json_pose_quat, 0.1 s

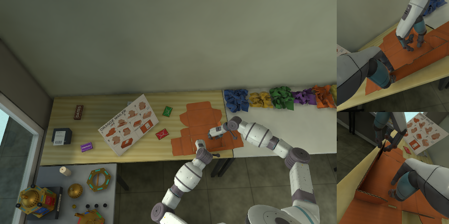R 759 -68 823, -1 0 -100, 21 98 0, 7, tips 20 38 153, 24 75 154, 8 55 93. L 673 72 861, 0 1 -100, -100 4 0, 0, tips 19 -47 150, 25 -71 151, 9 -54 82. Base. Camera 130 400 2578, 47 -8 -88, -20 -98 -1
{"right": {"position": [0.759, -0.068, 0.823], "rotation": [0.002, -0.108, -0.994, 0.002], "gripper": 0.007, "thumb": [0.020, 0.038, 0.153], "index": [0.024, 0.075, 0.154], "middle": [0.008, 0.055, 0.093]}, "left": {"position": [0.673, 0.072, 0.861], "rotation": [0.002, -0.692, 0.722, 0.004], "gripper": 0.000, "thumb": [0.019, -0.047, 0.150], "index": [0.025, -0.071, 0.151], "middle": [0.009, -0.054, 0.082]}, "base": [0.000, 0.000, 0.000]}

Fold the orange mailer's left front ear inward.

{"right": {"position": [0.758, -0.070, 0.809], "rotation": [0.005, -0.107, -0.994, -0.003], "gripper": 0.015, "thumb": [0.023, 0.032, 0.154], "index": [0.023, 0.080, 0.155]}, "left": {"position": [0.672, 0.064, 0.857], "rotation": [-0.002, -0.690, 0.723, 0.008], "thumb": [0.025, -0.062, 0.145], "index": [0.026, -0.059, 0.148], "middle": [0.009, -0.055, 0.079]}}
